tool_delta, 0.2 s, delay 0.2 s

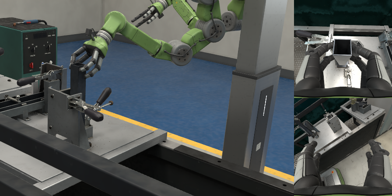R -9 338 2377, -68 53 -51, -41 30 86, 126, tips 18 -74 147, 18 74 147, -18 74 147, -18 -74 147. L -220 415 1552, -46 65 -60, -79 0 61, 33, tips 18 23 146, 18 -26 146, -18 -26 146, -18 23 146. Camera 1442, 2 31 95, 100 -7 0

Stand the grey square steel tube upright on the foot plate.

R500500499500500500500 L486505522500501500485t500466483i500548472m500548472r500456474
